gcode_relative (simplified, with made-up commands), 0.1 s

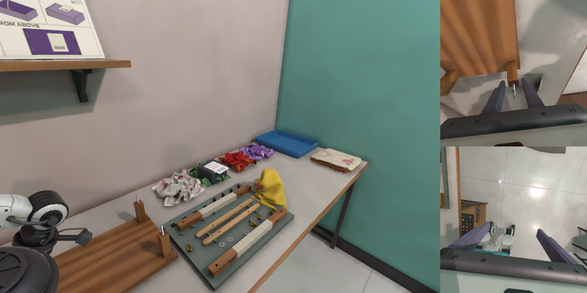R 416 -145 416, 0 0 -100, 0 -100 0, 128. L -42 535 107, -48 0 -88, 0 -100 0, 44. Base. Head 49 24. Camera 131 69 614, 60 69 -41, 75 -66 0

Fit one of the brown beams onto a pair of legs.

T2 G91 G1 X2.2 Y-0.7 Z10.1 A0.0 B0.0 C0.0 S40.3
